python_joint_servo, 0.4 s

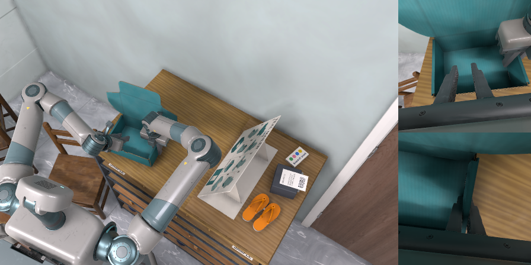R joints 108 19 -119 100 -76 65 -107, 593 -68 19, 0 0 -100, 2 -100 0, 9. L joints 99 26 -93 138 -122 100 -69, 544 75 131, 65 1 -76, 2 -100 0, 30. Torso joints 645. Base. Camera -111 -580 1544, 49 21 -85, 39 -92 0
right.servo_j([1.885, 0.339, -2.076, 1.747, -1.330, 1.142, -1.876])
right.gripper.move(0.009)
left.servo_j([1.721, 0.446, -1.628, 2.406, -2.131, 1.752, -1.198])
left.gripper.move(0.030)
torso.move(0.645)
base.move(0.000, 0.000, 0.000)

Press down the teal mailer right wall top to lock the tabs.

right.servo_j([1.885, 0.341, -2.075, 1.750, -1.331, 1.138, -1.875])
right.gripper.move(0.008)
left.servo_j([1.864, 0.047, -1.875, 2.347, -2.221, 1.792, -0.804])
